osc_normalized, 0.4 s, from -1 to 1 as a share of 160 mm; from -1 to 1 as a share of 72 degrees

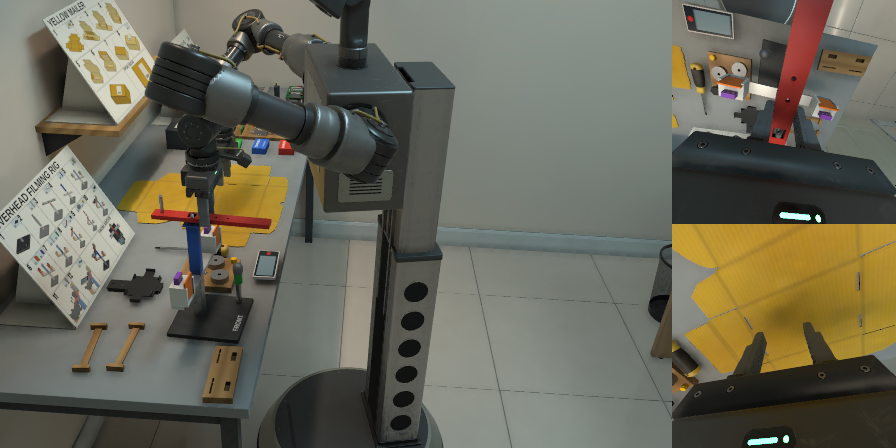R 340 -420 98, 0 0 -100, -36 -93 0, 53. L 378 134 278, 0 0 -100, 27 96 0, 28. Base. Camera 338 1418 1002, -16 -85 -50, -99 16 4

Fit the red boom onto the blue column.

[0.000, 0.000, 0.000, 0.000, 0.000, 0.000, 0.04, 0.002, -0.001, -0.026, 0.000, 0.000, 0.000, 1.00, 0.000, 0.000, 0.000]
